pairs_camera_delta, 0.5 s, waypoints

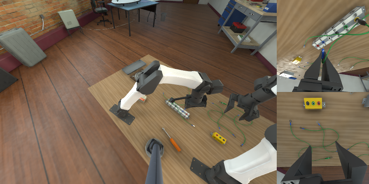R 560 139 546, -1 59 81, -81 -47 34, 75. L 317 101 614, 29 61 73, 17 -79 59, 7. Camera 637, 0 -60 -80

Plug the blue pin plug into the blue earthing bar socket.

L: position x=+0 y=+5 z=+6 rotation rx=+0.0 ry=-0.3 rz=+0.2 grip=-7
